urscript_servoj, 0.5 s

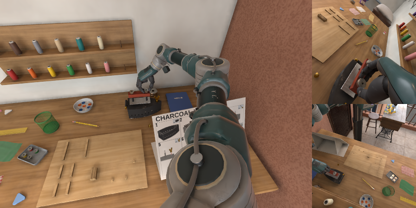R joints 60 78 -71 47 130 -71 -84, 466 -603 177, -1 0 -100, 75 66 -1, 19, tips 14 30 124, 24 64 125, 6 64 125, -10 40 60, -21 40 54. Torso joints 780. Base. Head -60 45. Camera 95 -78 704, 36 -61 -71, -86 -51 0
servoj([1.0466, 1.3586, -1.2384, 0.8200, 2.2664, -1.2331, -1.4645])
rq_move(206)
set_thumb([0.014, 0.030, 0.124])
set_index([0.024, 0.064, 0.125])
set_middle([0.006, 0.064, 0.125])
set_ring([-0.010, 0.040, 0.060])
set_little([-0.021, 0.040, 0.054])
set_torso([0.780])
set_base([0.000, 0.000, 0.0000])
set_head([-1.0392, 0.7793])

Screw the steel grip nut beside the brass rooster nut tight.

servoj([0.9500, 1.5593, -1.2749, 1.2355, 2.1002, -0.7280, -0.7214])
rq_move(247)
set_thumb([0.017, 0.045, 0.120])
set_index([0.023, 0.058, 0.124])
set_middle([0.006, 0.057, 0.123])
set_ring([-0.011, 0.042, 0.056])
set_little([-0.021, 0.042, 0.051])
set_base([0.000, 0.000, 0.0004])
